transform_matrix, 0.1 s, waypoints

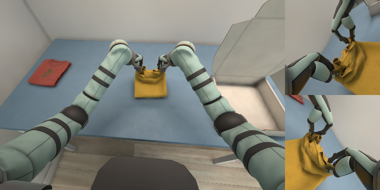R 604 -50 99, 3 2 -100, 90 43 4, 1, tips 14 32 105, 24 44 104, 3 48 105. L 597 73 100, 3 -2 -100, -92 38 -4, 0, tips 14 -36 103, 15 -49 105, 3 -46 103. Base. Head 5 50. Camera 126 7 572, 55 6 -83, 9 -100 -1
right matrix: -0.433 0.901 0.034 0.604 0.901 0.433 0.022 -0.050 0.006 0.040 -0.999 0.099; gripper: 0.001; thumb: 0.014 0.032 0.105; index: 0.024 0.044 0.104; middle: 0.003 0.048 0.105
left matrix: -0.383 -0.923 0.033 0.597 -0.924 0.383 -0.020 0.073 0.006 -0.038 -0.999 0.100; gripper: 0.000; thumb: 0.014 -0.036 0.103; index: 0.015 -0.049 0.105; middle: 0.003 -0.046 0.103
base: 0.000 0.000 0.000
head: 0.087 0.872

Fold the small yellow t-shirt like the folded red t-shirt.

right matrix: -0.435 0.900 0.037 0.635 0.901 0.434 0.022 -0.050 0.004 0.043 -0.999 0.055; gripper: 0.000; thumb: 0.016 0.058 0.092; index: 0.016 0.031 0.098; middle: 0.004 0.039 0.101
left matrix: -0.378 -0.926 0.007 0.627 -0.926 0.378 -0.006 0.072 0.003 -0.009 -1.000 0.055; thumb: 0.016 -0.056 0.093; index: 0.017 -0.031 0.097; middle: 0.004 -0.041 0.101
head: 0.090 0.872
